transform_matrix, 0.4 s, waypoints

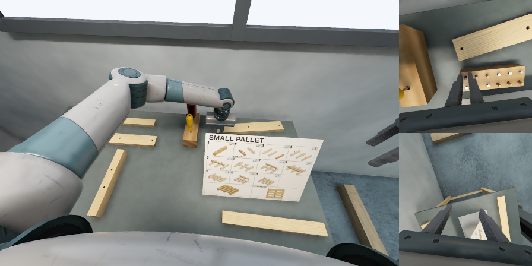R 423 -543 278, 0 0 -100, -91 40 0, 76. L 600 -49 52, 0 1 -100, 0 -100 -1, 16. Base. Head 5 54. Camera 128 3 726, 59 5 -81, 9 -100 0
right matrix: -0.405 -0.914 0.004 0.423 -0.914 0.405 0.001 -0.543 -0.002 -0.003 -1.000 0.278; gripper: 0.076
left matrix: 1.000 0.001 0.002 0.600 0.001 -1.000 0.005 -0.049 0.002 -0.005 -1.000 0.052; gripper: 0.016
base: 0.000 0.000 0.000
head: 0.087 0.939

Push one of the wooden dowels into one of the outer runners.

right matrix: -0.405 -0.914 0.003 0.423 -0.914 0.405 0.001 -0.543 -0.002 -0.002 -1.000 0.278
left matrix: 1.000 0.001 0.001 0.600 0.001 -1.000 0.006 -0.049 0.001 -0.006 -1.000 0.051; gripper: 0.000
